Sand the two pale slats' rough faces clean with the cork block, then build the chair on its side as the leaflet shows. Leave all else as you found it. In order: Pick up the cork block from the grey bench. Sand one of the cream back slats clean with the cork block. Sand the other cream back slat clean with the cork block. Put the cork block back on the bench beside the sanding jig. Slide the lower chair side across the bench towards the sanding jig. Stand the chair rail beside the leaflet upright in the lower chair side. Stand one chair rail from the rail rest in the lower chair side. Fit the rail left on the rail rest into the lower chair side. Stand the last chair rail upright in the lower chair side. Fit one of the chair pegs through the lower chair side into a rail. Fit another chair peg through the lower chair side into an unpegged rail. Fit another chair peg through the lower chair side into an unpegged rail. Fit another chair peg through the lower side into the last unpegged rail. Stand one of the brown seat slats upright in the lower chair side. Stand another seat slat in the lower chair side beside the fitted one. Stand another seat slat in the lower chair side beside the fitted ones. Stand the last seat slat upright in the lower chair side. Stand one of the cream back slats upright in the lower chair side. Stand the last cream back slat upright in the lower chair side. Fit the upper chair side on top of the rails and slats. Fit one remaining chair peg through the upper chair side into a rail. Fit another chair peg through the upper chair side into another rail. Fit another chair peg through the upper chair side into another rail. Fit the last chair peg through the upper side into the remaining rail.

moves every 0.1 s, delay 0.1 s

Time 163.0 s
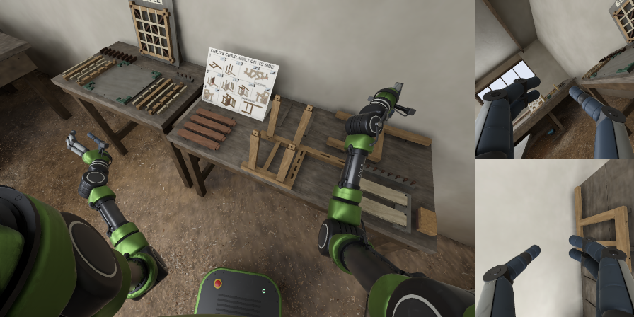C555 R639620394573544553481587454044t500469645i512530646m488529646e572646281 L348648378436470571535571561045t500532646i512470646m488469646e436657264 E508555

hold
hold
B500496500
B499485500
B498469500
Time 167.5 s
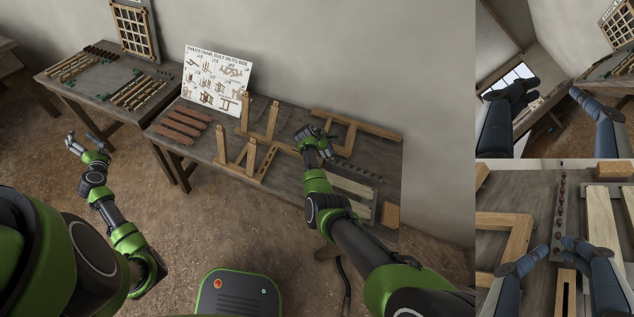C555 R612692389568571479471500404018t500482645i512517646m488516646e562635299 L348648378436470571535571561045t500532646i512470646m488469646e436657264 E508555

R502510499
R501510498
R500509498
R500507499
R500504499
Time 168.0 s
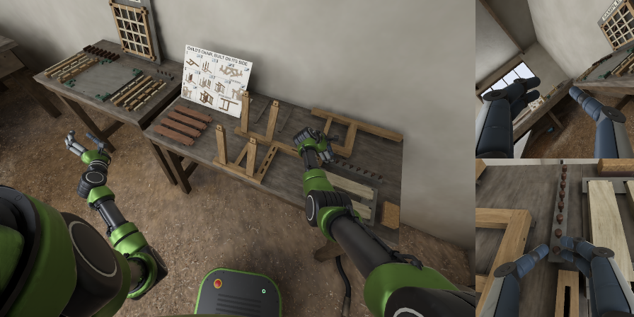C555 R612697389568571479471500404018t500482645i512517646m488516646e563634300 L348648378436470571535571561045t500532646i512470646m488469646e436657264 E508555

R500503499
R501502499
hold
hold
hold
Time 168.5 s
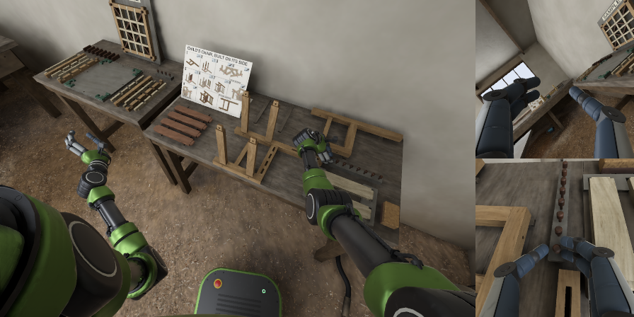C555 R612698389568571479471500404018t500482645i512517646m488517646e563633301 L348648378436470571535571561045t500532646i512470646m488469646e437657264 E508555

hold
R501499498
hold
Rm500501500
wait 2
R500499499
Rt500504500i500497500m500497500
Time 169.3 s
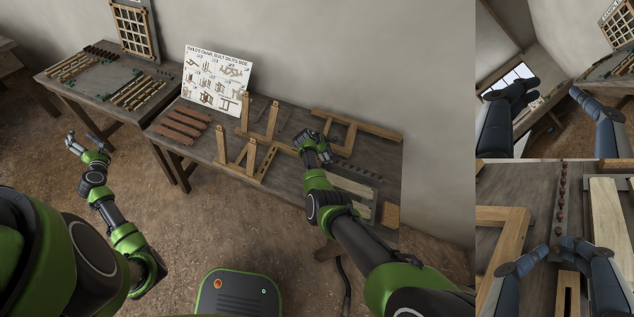C555 R612698389568571479471500404018t500482645i512517646m488517646e563634300 L348648378436470571535571561045t500532646i512470646m488469646e436657264 E508555

R499498499i500496500m500496500
Rt500505500i500496500m500496500
R500499498t500505500i500496500m500496500
Rt500505500i500496500m500496500
Rt500505500i500496500m500495500
Rt500501500i500499500m500499500
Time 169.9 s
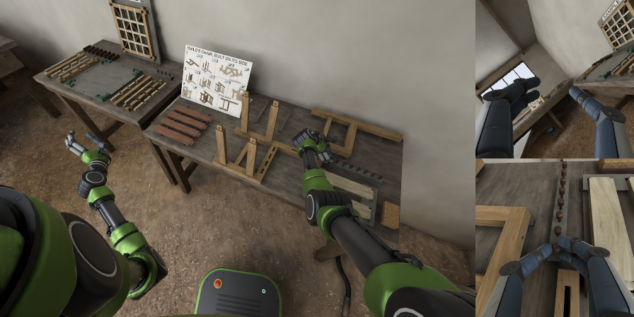C555 R612698389568571480471500404006t500489646i512512647m488512647e563634300 L348648378436470571535571561045t500532646i512470646m488469646e436657264 E508555

Rt500503498i500497499m500498499
Rt500507496i500495497m500495497
Rt500510496i500493497m500493497
Rt500508496
Rt500508497
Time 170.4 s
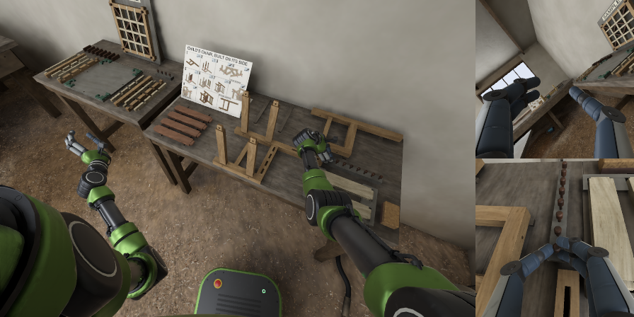C555 R612698388568571479471500404003t500491645i512511646m488511646e563634300 L348648378436470571535571561045t500532646i512470646m488469646e436657264 E508555

Ri500493497
Rt500507497
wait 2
Rt500504499i500496499m500497499
Rt500501500i500500501m500499500
Rt500498500i500502500m500502500
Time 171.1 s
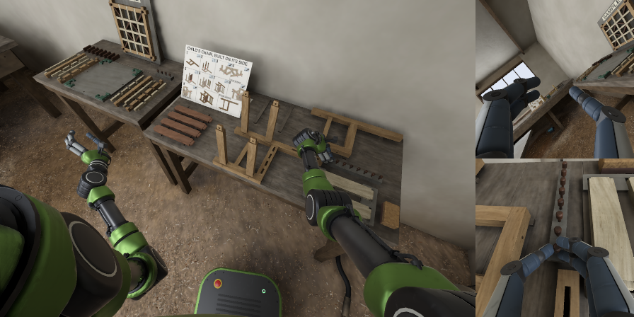C555 R612698389568571479471500404003t500490645i512511646m488511646e563634300 L348648378436470571535571561045t500532646i512470646m488469646e436657264 E508555

Rt500497500i500503500m500503500
Rt500496499i500504499m500504499
Rt500496500i500504500m500504500
Rt500496500i500502500
Ri500501500
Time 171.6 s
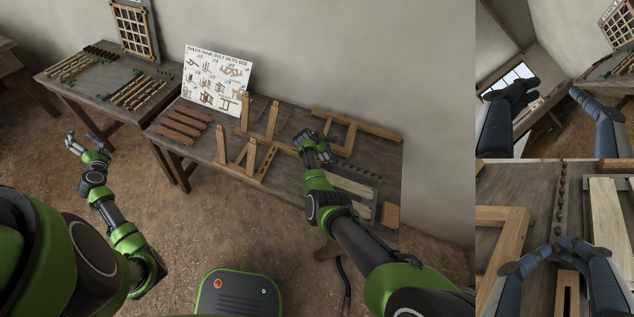C555 R612698389568571479471500404013t500485645i512516646m488515646e563634300 L348648378436470571535571561045t500532646i512470646m488469646e436657264 E508555

Rt500497500i500501500
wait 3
R501499498t500500501m500501501
R501499497
hold
hold
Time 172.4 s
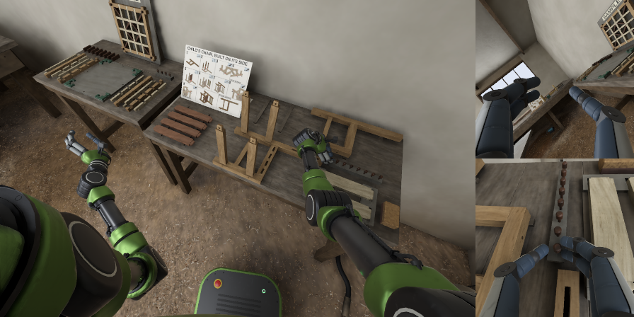C555 R612698388568571480471500404018t500482646i512517646m488517647e563634299 L348648378436470571535571561045t500532646i512470646m488469646e436657264 E508555

R501499498
Rt500505500i500496500m500495500
Rt500506500m500494500
Ri500496500m500494499
Rt500506499i500495500m500494499
Rt500501499m500499499
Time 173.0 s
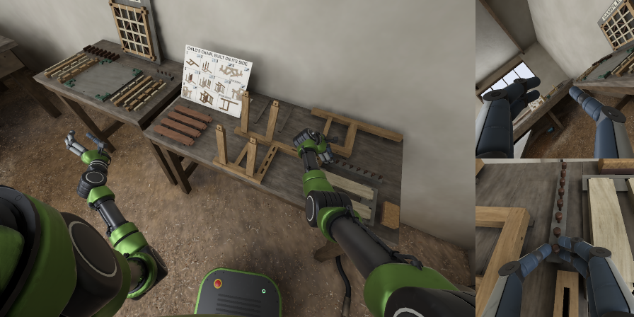C555 R612697388568571480471500404007t500488646i512512646m488512647e563634299 L348648378436470571535571561045t500532646i512470646m488469646e436657264 E508555

Ri500495500m500499500
Ri500495500
Rt500504499i500499499m500497499
Rt500508498i500498499m500494498
Rt500508497i500498498
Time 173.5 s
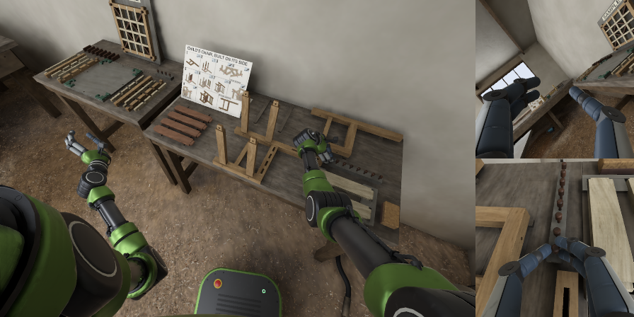C555 R612698388568571479471500404005t500488645i512509647m488512647e563634299 L348648378436470571535571561045t500532646i512470646m488469646e436657264 E508555

Ri500496498
Rm500493497
hold
Rt500506498
hold
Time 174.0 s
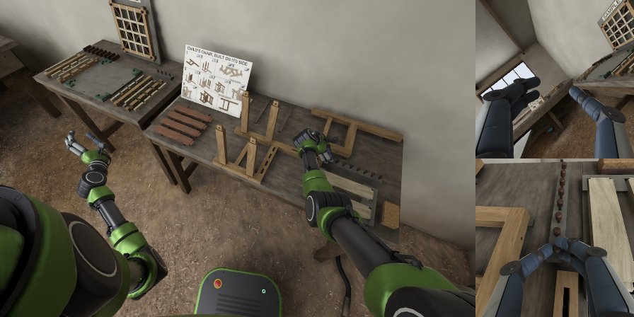C555 R612698388568571479471500404003t500490645i512509646m488512647e563634299 L348648378436470571535571561045t500532646i512470646m488469646e436657264 E508555

hold
R500497499499500497500m500492498
R501495499498500494500t500507497m500492497
R501494498498500491500
R502493498498499491500i500496499
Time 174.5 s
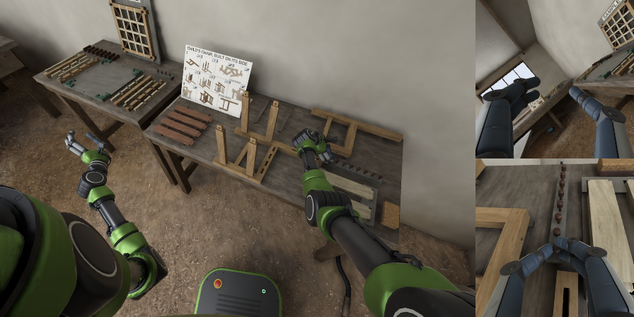C555 R612697388570568478471500404003t500490645i512509646m488512647e562633301 L348648378436470571535571561045t500532646i512470646m488469646e436657264 E508555

R503494497
R505494497499500497500t500505498i500497499m500493497
R504494496
R504492497
R502489498t500506498m500493498
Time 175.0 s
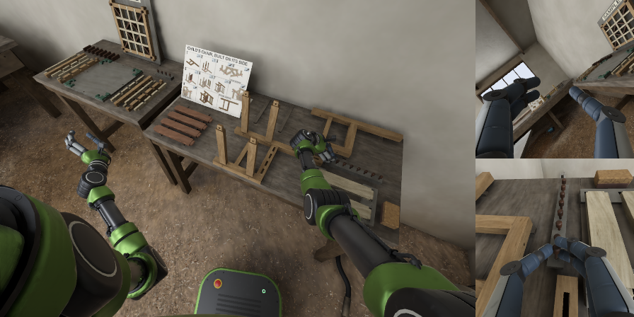C555 R613694387575562478471500404003t500489645i512508646m488511646e562634300 L348648377436470571535571561045t500532646i512470646m488469646e436657264 E508555

R502485498
R501488499
hold
hold
hold
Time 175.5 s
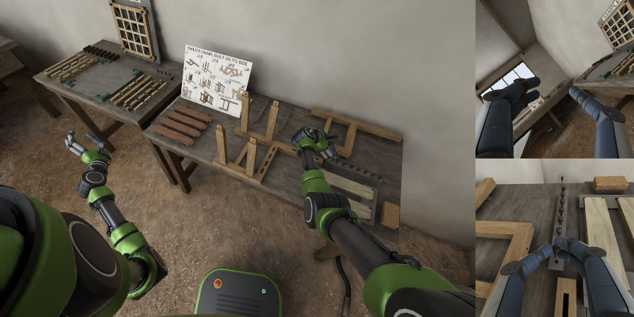C555 R614690387575562478471500404003t500489645i512508646m488511647e562635299 L348648378436470571535571561045t500532646i512470646m488469646e436657264 E508555

R481488498505504503500t500507497m500492497
R461477497510507506500i500496498
R445470495513510510500
R440469492513510512500m500491497
R439472490513510513500t500508496i500495498m500491496
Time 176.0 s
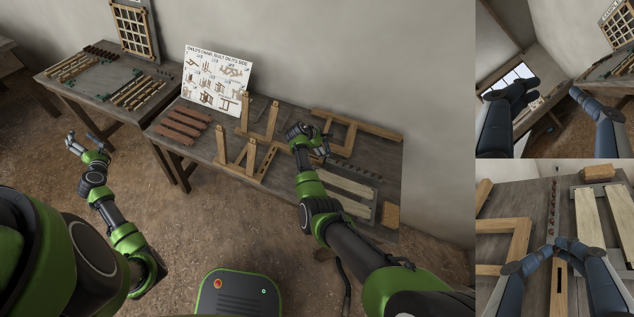C555 R599682386567572480462509408003t500490645i512508646m488511647e557638295 L348648377436470571535571561045t500532646i512470646m488469646e437657264 E508555

R438474489513509513500
R438476489512508514500t500508497
R437477490512508515500
R437479491512507515500
R436481493513507516500
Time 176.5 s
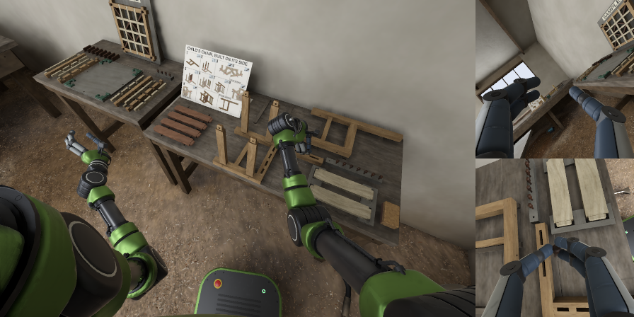C555 R569672382546588489448517416003t500490645i512508646m488511646e549642290 L348648378436470571535571561045t500532646i512470646m488469646e437657264 E508555

R436482497513507516500
R436483500514507516500
R437484506515507515500
R438484512515506514500
R439483519516506514500
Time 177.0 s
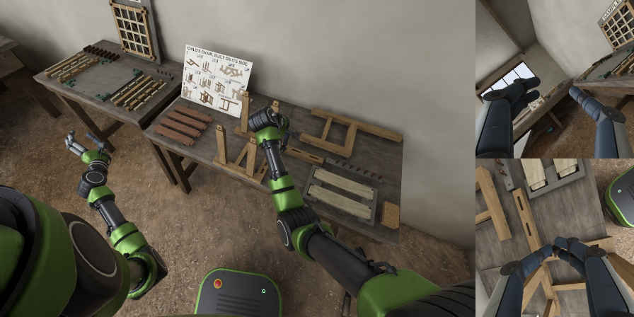C555 R544666384528596504437521425003t500490645i512508646m488511646e542641289 L348648378436470571535571561045t500532646i512470646m488469646e437657264 E508555

R441483523516505513500
R444481527516505512500
R446479529515504510500
R447475531515503510500
R448473530515502509500
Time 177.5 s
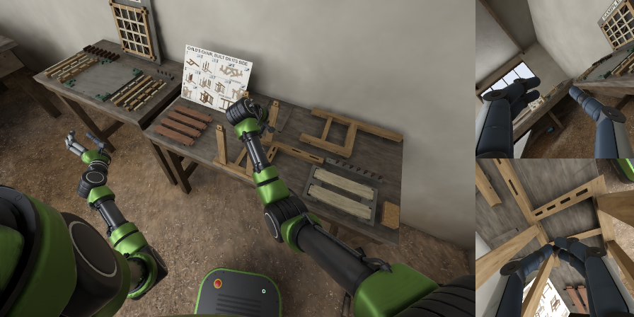C555 R519658396512596524429526435003t500490645i512508646m488511646e532634295 L349648378436470571535571561045t500532646i512470646m488469646e437657264 E508555

R448470527515502509500
R448468523514502509500
R446468516513503510500
R443470508512503512500
R440478498511505515500
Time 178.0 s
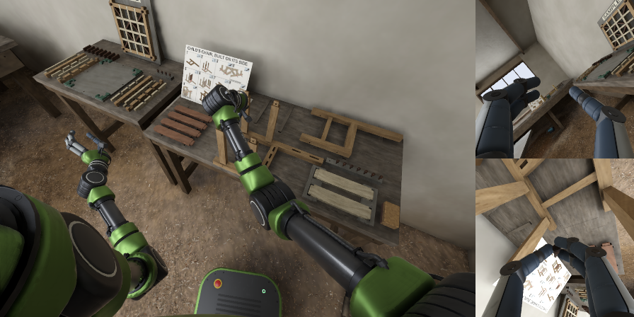C555 R493644406499590544422527444003t500490645i512508646m488511646e522624300 L349648377436470571535571561045t500532646i512470646m488469646e437657263 E508555

R439486489509507517500
R441498481508509519500
R445508476506511520500
R451518472505512520500
R457524471504513520500
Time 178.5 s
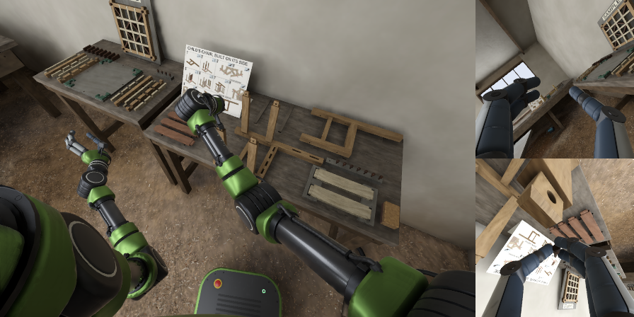C555 R469646398483582555409508459003t500490645i512508646m488511646e514624295 L349648378436470571535571561045t500532646i512470646m488469646e437657264 E508555

R463530470503514519500
R468534469502515518500
R474538469501516517500
R480541469501517516500
R487543469501519515500
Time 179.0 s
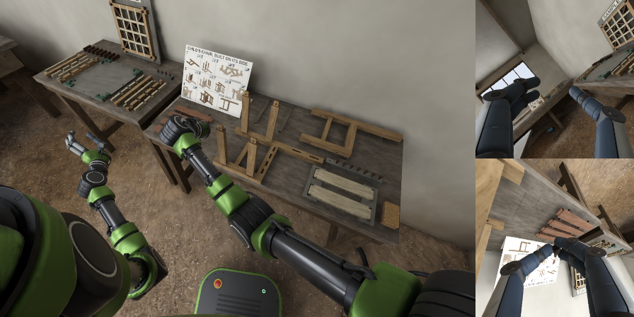C555 R457659387476575561403487478003t500490645i512508646m488511646e511629286 L349648378436470571535571561045t500532646i512470646m488469646e437657264 E508555

R492545469501520514500
R499547470500520513500
R506550471499521511500
R515552472498521510500
R522552474497522508500
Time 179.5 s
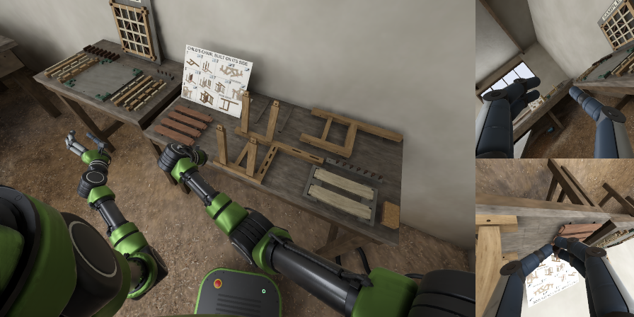C555 R456680375482571568405469507003t500490645i512508646m488511646e513635279 L349648378436470571535571561045t500532646i512470646m488469646e437657264 E508555

R531552477493521505500
R538548482490519503500
R543542490487515502500
R543533496487511501500
R531520500
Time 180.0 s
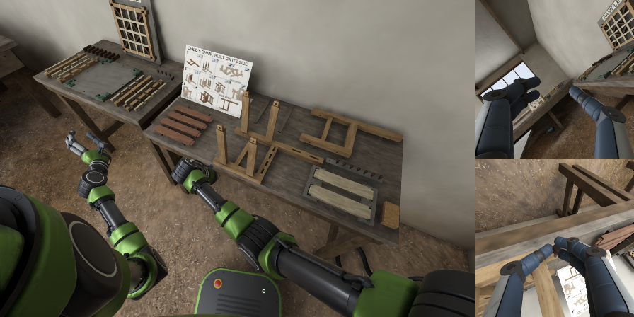C555 R472700369495579561412468535003t500490645i512508646m488511646e518639279 L349648378436470571535571561045t500532646i512470646m488469646e437657264 E508555

R517509500495503500500
R506502499
hold
hold
hold
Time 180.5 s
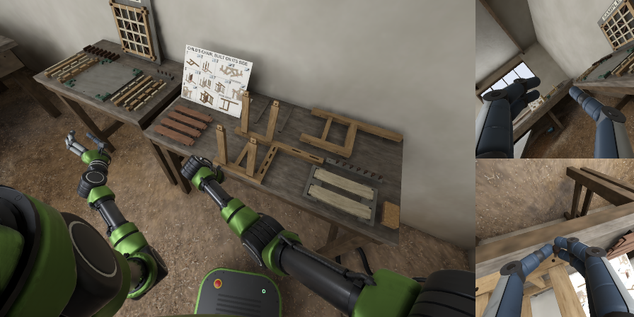C555 R476703369497582557413470539003t500490645i512508646m488511646e519639280 L349648378436470571535571561045t500532646i512470646m488469646e437657264 E508555

R502499499501499500500
R504499499503498499500
R505500500504498498500i500496499m500490496
R506500500504498498500
R506500502504498498500
R505500502
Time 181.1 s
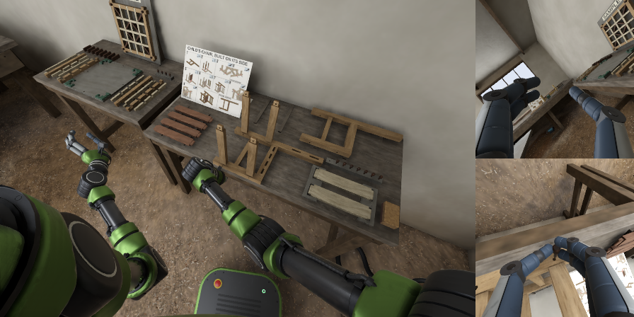C555 R477703369497580560412470536003t500490645i512508646m488511646e521641278 L349648378436470571535571561045t500532646i512470646m488469646e437657264 E508555

R504499504
R504499505
R504499505
R504499504
R504499504
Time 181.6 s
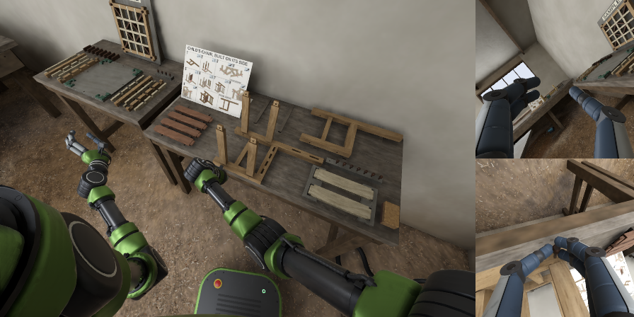C555 R479703371497579561411470535003t500490645i512508646m488511646e521640279 L349648378436470571535571561045t500532646i512470646m488469646e437657264 E508555

R503499504
R503499505
R503499505
R503499504
hold
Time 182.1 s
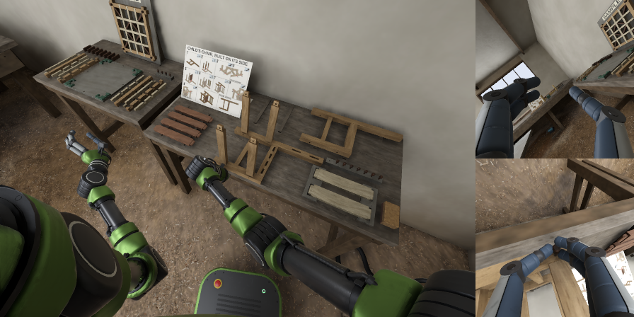C555 R480703374497579561411470534003t500490645i512508646m488511646e521639280 L349648378436470571535571561045t500532646i512470646m488469646e437657264 E508555

hold
hold
Rt500506498i500497499m500493497
Rt500502499i500499499m500497499
Rt500499500i500501500m500501500
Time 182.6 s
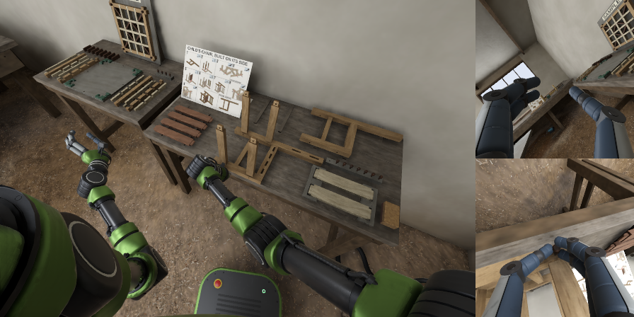C555 R480703374497579561411470534003t500489645i512508646m488511646e521639280 L349648378436470571535571561045t500532646i512470646m488469646e437657264 E508555

Rt500498500i500502500m500502500
Rt500497500i500504500m500503500
Rt500496500i500505500m500504500
Rt500495500i500507500m500505500
Rm500503500
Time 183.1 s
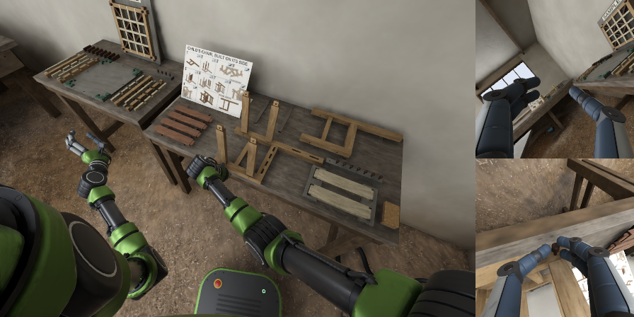C555 R480703374497579561411470535013t500484645i512514646m488516647e521639280 L349648378436470571535571561045t500532646i512470646m488469646e437657264 E508555

Rm500501500
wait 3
R501499498
R499499495
R497499491
R495499489
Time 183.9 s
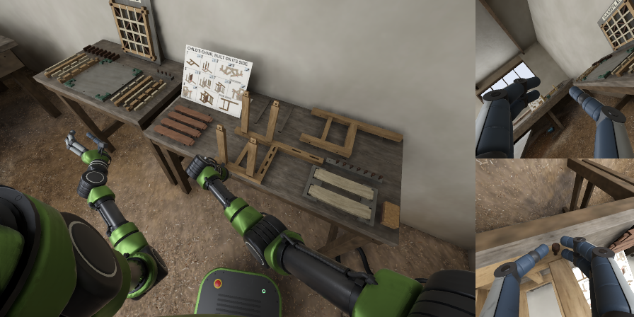C555 R480703373497579561411470535018t500482645i512517646m488517647e521640280 L349648378436470571535571561045t500532646i512470646m488469646e437657264 E508555

R493498490500499500500
R491498493501496500500
R489498497502493499500
R490498501502492499500
R491497503502493499500
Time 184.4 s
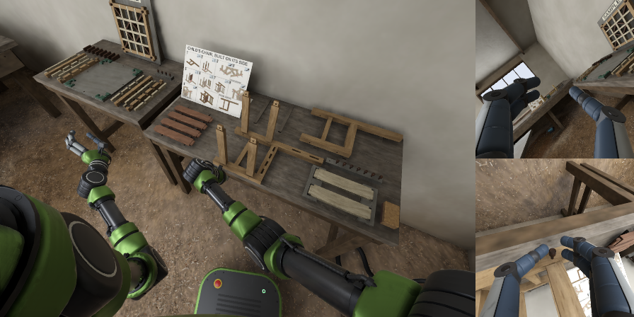C555 R476703371495578562409470530018t500482645i512517646m488517647e521641278 L349648378436470571535571561045t500532646i512470646m488469646e437657264 E508555

R496498505
R500498506
R504498507
R505498507
R505498506
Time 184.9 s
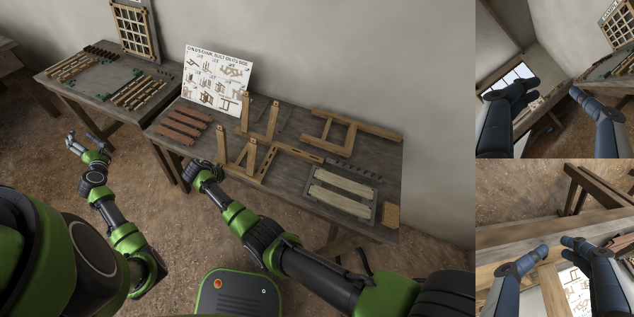C555 R475702373492577563408470525018t500482645i512517646m488517647e520639279 L349648378436470571535571561045t500532646i512470646m488469646e437657264 E508555

R504498505
R503499504
R503499503
hold
hold
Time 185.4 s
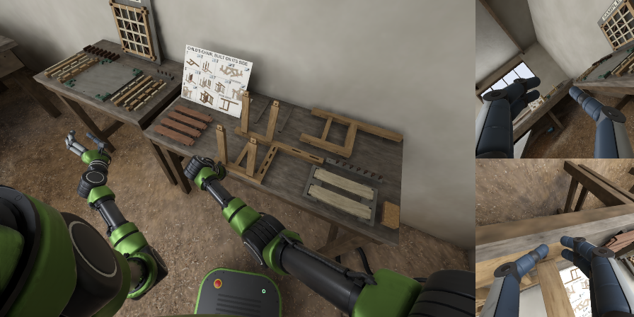C555 R476702376492578563408470525018t500482645i512517646m488517647e520639280 L349648378436470571535571561045t500532646i512470646m488469646e437657264 E508555

R499499496
R497499490
R494499485
R493499483
R494498487
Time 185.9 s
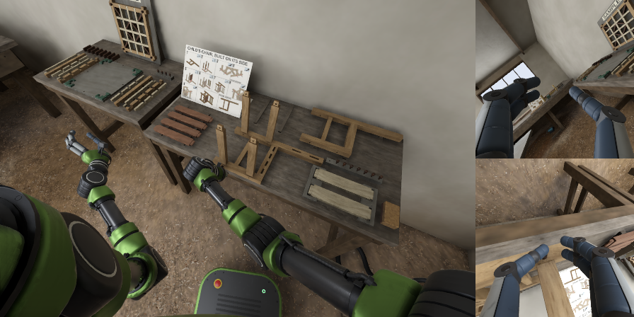C555 R475702373492577563408470525018t500482645i512517646m488517647e520640278 L349648378436470571535571561045t500532646i512470646m488469646e437657264 E508555

R497499492
hold
hold
hold
hold
hold
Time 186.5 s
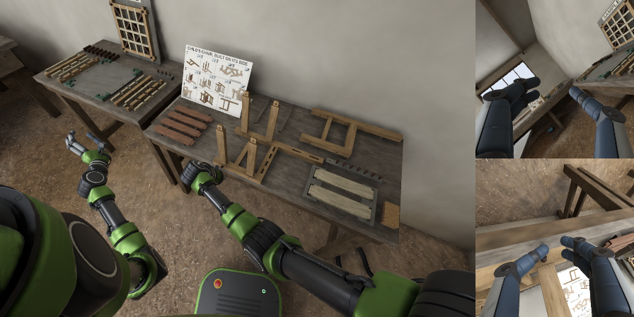C555 R474702370492577563408470525018t500482645i512517646m488517647e520641277 L349648378436470571535571561045t500532646i512470646m488469646e437657264 E508555

hold
B500502504
B501508516
B502516533
B502523550
B502529561
B502532567
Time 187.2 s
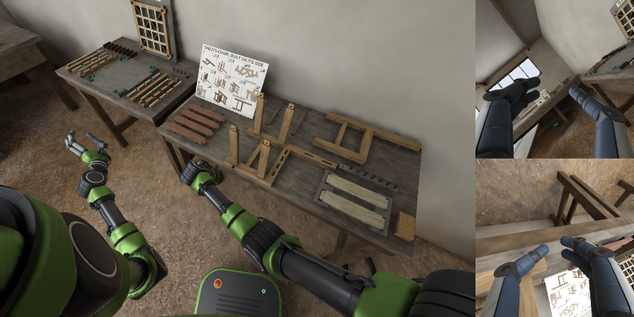C555 R473702370492577563408470525018t500482645i512517646m488517647e516641278 L348648378436470571535571561045t500532646i512470646m488469646e433657263 E508555

B503533567
B502530562
B502524551
B501516537
B501508519
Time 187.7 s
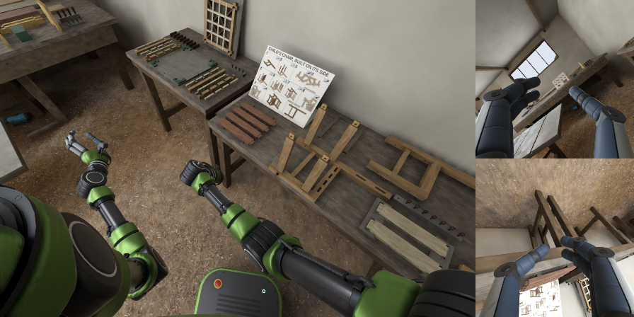C555 R475702370493577563408471525018t500482645i512517646m488517647e521641277 L350648377436471571535571561045t500532646i512470646m488469646e438657263 E508555

hold
hold
hold
hold
hold
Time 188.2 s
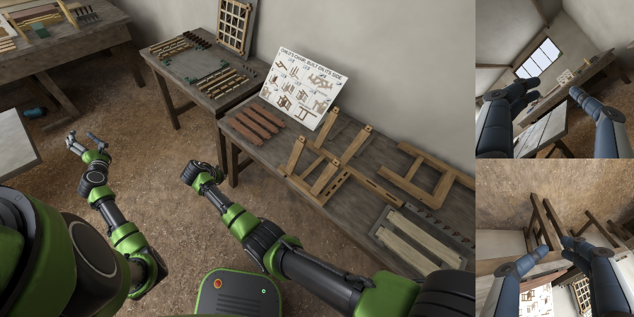C555 R473702370492577563408470525018t500482645i512517646m488517647e519641277 L349647378436470571535571561045t500532646i512470646m488469646e436657264 E508555

hold
hold
hold
hold
hold
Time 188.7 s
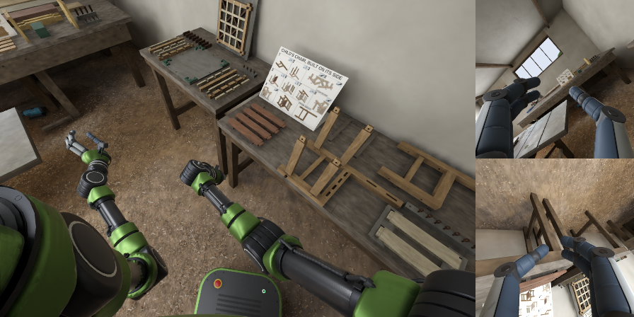C555 R474702370492577563408470525018t500482645i512517646m488517647e520641277 L349648378436470571535571561045t500532646i512470646m488469646e437657264 E508555

hold
R519494511498498496500
R539490523497496493500
R556486532495494490500
R561485533494494490500
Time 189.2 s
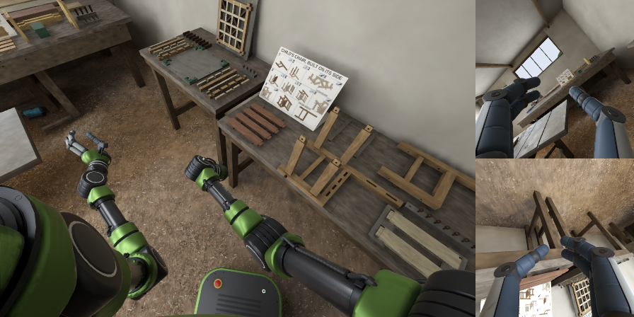C555 R486699378495580559405479521018t500482645i512517646m488517647e523641280 L349648378436470571535571561045t500532646i512470646m488469646e437657264 E508555

R562483531494494490500
R561480529494495490500
R561478527494495490500
R560476527494496491500
R560474526494496492500
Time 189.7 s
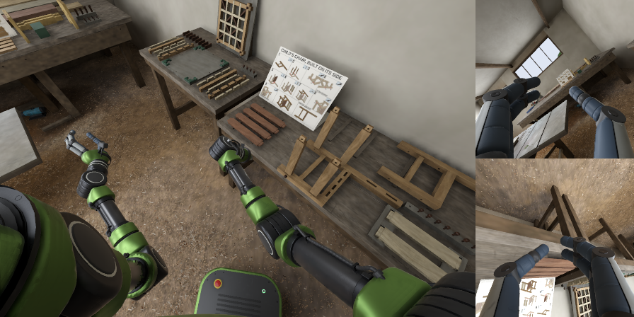C555 R512691391503586551401494515018t500482645i512517646m488517647e531640287 L349648378436470571535571561045t500532646i512470646m488469646e437657264 E508555

R559470526494496492500
R557467526495496492500
R555464525496496493500
R553461525497496494500
R552459524497496494500
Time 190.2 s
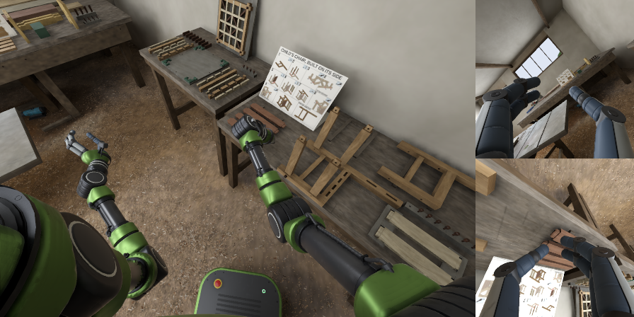C555 R533678401508589546401504510018t500482645i512517646m488517647e538636295 L349648378436470571535571561045t500532646i512470646m488469646e437657264 E508555

R551456523498496494500
R550455522498496493500
R549454520499496494500
R549453519499496494500
R550453516499497493500
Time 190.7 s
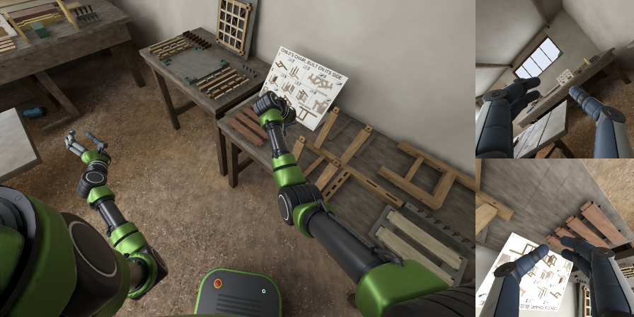C555 R554660410513589543401513503018t500482645i512517646m488517647e545629303 L349648377436470571535571561045t500532646i512470646m488469646e437657263 E508555

R551452515499497493500
R552454512499497493500
R553454510499497493500
R555457506498497492500
R557459502497497492500
